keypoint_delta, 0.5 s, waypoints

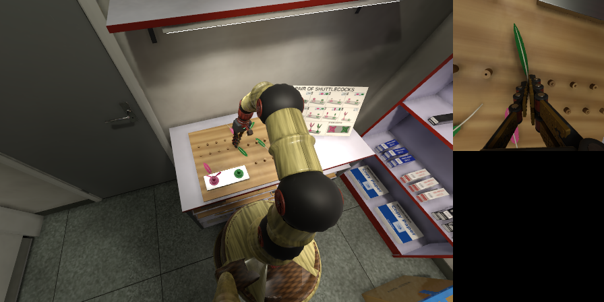R 60 861 579, -16 98 -15, -86 -21 -46, 1. Camera 898, 0 85 52, 100 0 0

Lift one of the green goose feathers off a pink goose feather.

R499502499498500499506502503
